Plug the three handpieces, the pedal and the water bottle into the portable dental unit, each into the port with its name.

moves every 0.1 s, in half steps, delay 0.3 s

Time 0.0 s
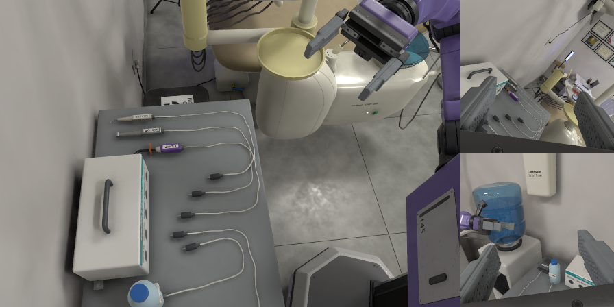C561 R543598339430509429428491569094e638640419 L505632255454507588578457544094e589665160

hold
R496502501
R484516502500504496500
R458538507501510487500
R430568513502516478500e473488495
R401602520505524468500e459484494
R382636527505530462500e448484492
R371666531507536457500e438482489
R368694536509540456500e426486485
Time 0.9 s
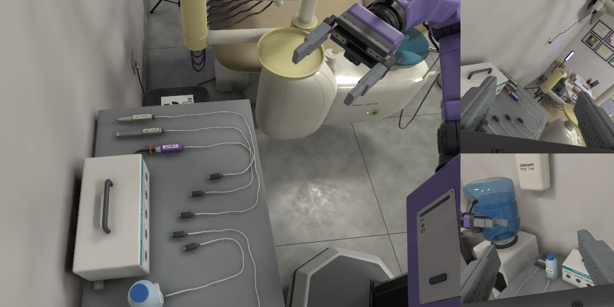C561 R537604340428514432431494572094e636638419 L505632255454507588578457544094e589665160

R375716536512544457500e417492482
R387730535515544460500e411502480
R407736530517540464500e406510475
R425734523517536470500e407520473
R447726513515530477500e410528471
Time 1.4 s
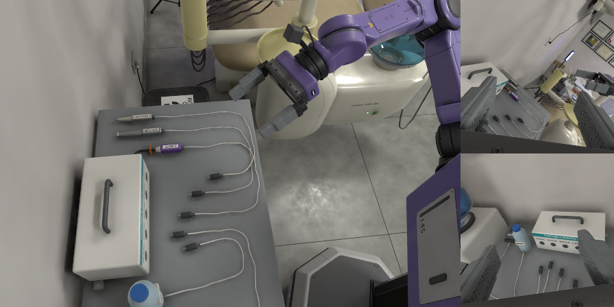C561 R510640346422542454453508588094e622636416 L505632255454507588578457544094e589665160

R465710504515524484500
R481688494513518489500
R493662488510512492500e436538472
R503634484507508495500e448536475
R505602483505504496500e463528482
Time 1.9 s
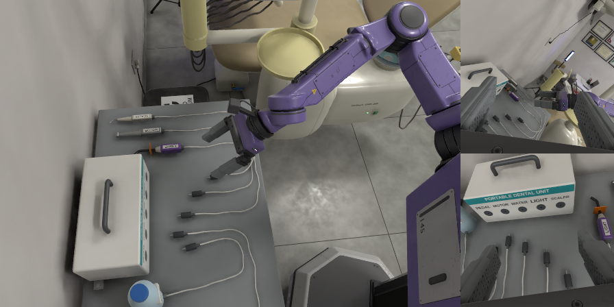C561 R494690350425562480478505597094e602640411 L505632255454507588578457545094e589665160

R506570487e473520484
R504538492
R503516497
hold
hold
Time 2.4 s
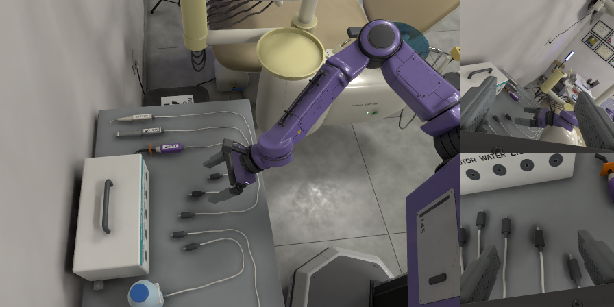C561 R493718347427567488484500599094e591647405 L505632255454507588578457544094e589665160

R498502501500500500460
R496506500500502500460
R487514499500502500460
R478524498500502500474
R467536497500502500500
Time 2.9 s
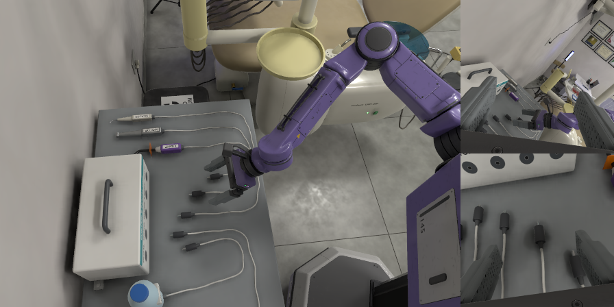C561 R494721347427567488484500599073e590648405 L505632255454507588578457544094e589665160

R463542497500504500500
R463540497
R469532497
R478520498
R487512500
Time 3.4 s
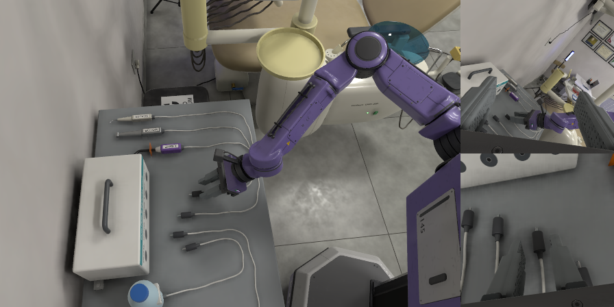C561 R488727346427567490486500599032e585651402 L505632255454507588578457544094e589665160

hold
hold
hold
R500498500500500500468
hold
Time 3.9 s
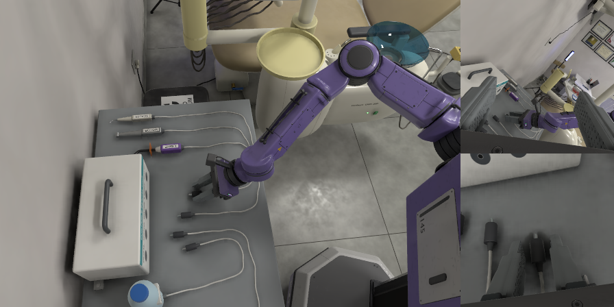C561 R484731346426567490487500599032e582655398 L505632255454507588578457544094e589665160

hold
hold
R499498498
R497482491
R492466479
R481454454
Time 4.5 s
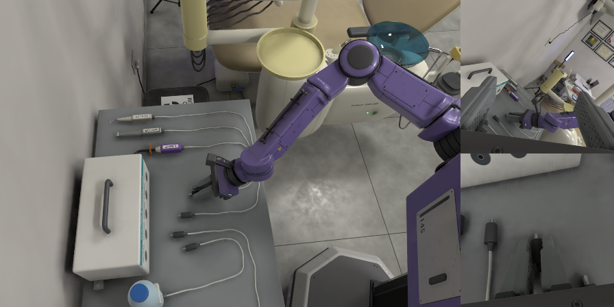C561 R484731346426567490487500599015e582655398 L505632255454507588578457544094e589665160

R467454429
R453460407500502500500
R444468395
R438478397
R440488407501502502500
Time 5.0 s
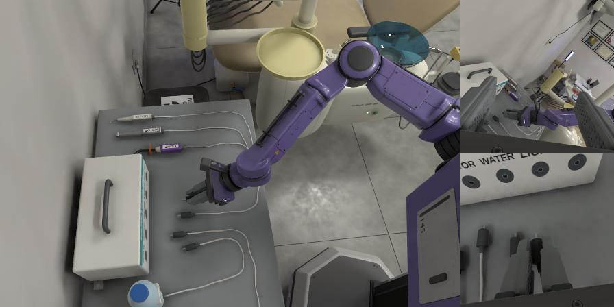C561 R480723337426567490487500599015e579651394 L505632256454507588578457544094e589665160

R444496429
R451500448
R462504472498502501500
R474504486
R486504497
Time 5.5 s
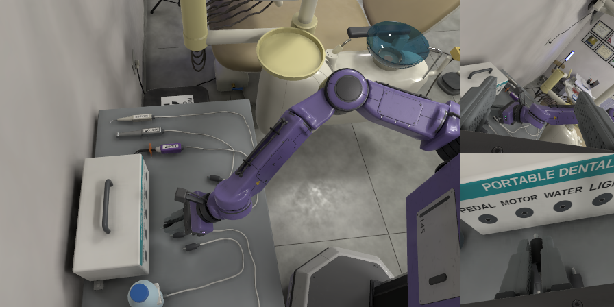C561 R467720317426567492488500599015e568652374 L505632255454507588578457544094e589665160

hold
hold
hold
R492500501
R483500500
R478500499
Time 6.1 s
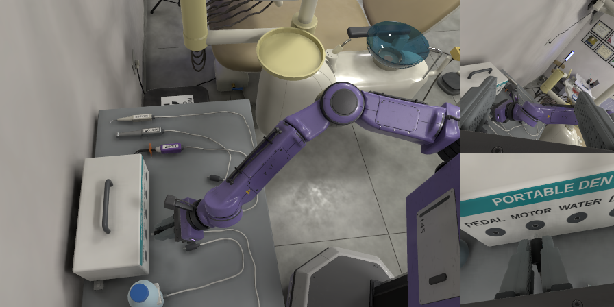C561 R462721314426567492489500599015e565656368 L505632255454507588578457544094e589665160

R480498499
R480500499
R478498498
R471500498
R470500498
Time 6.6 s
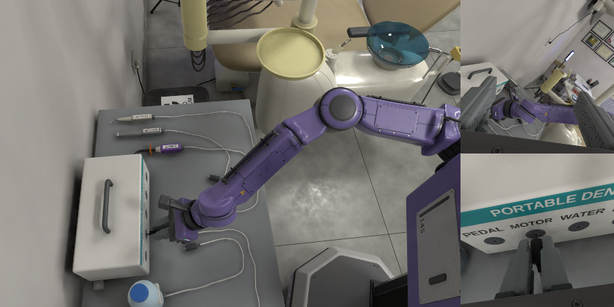C561 R459721314426567492489500599015e565657365 L505632255454507588578457544094e589665160

R473500497
R478500499
hold
hold
hold
